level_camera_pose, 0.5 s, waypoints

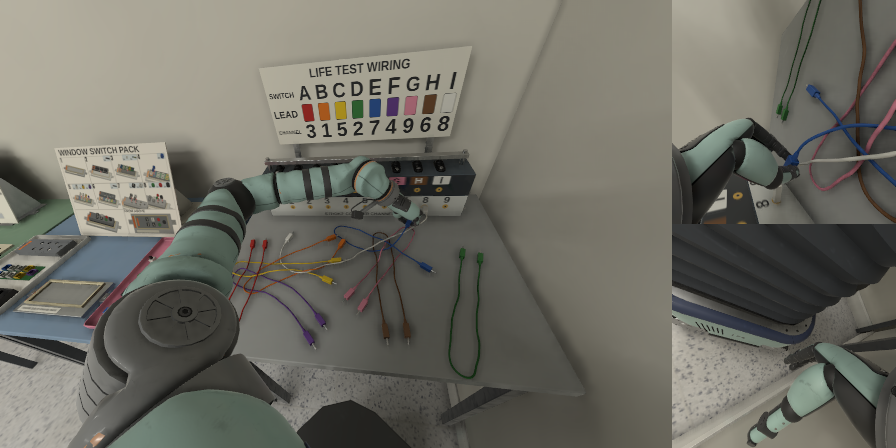R 219 965 -293, 19 88 -44, -23 47 85, 81, tips 13 -10 103, 18 89 104, 3 90 105. L 156 437 449, 23 89 39, -86 0 52, 2, tips 12 -30 104, 13 -50 105, 6 -38 52. Base. Head 41 37. Camera 1348, -7 68 73, 99 10 0
R555741177519588456477547585081t500500500i500500500m500500500 L539609362523589539414500552002t500500500i500500500m500500500 B500500500 E500500

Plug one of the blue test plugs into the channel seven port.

R555741177519588457478547585081 L539609370509588546402500519000t502489497i502511495
